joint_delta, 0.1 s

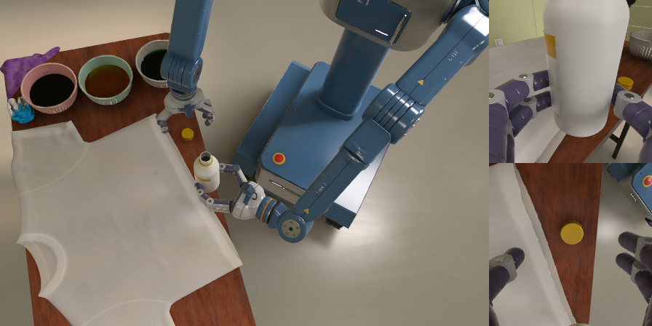R joints 135 14 105 -20 -30 -130, 522 -291 812, 1 0 -100, -74 67 -1, 92, tips 0 -55 145, 12 54 146, -12 54 146. L joints 87 -16 41 -86 72 134, 635 -162 822, 0 -99 -14, -100 1 -3, 49, tips 0 44 145, 12 -23 146, -12 -22 146. Torso joints 650. Camera 1011 61 1886, -40 -14 -91, -48 87 7

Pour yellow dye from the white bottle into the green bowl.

R502503519486551528501t500499500i500501500m500501500 L501500502501500499485t500467492i500528488m500525491
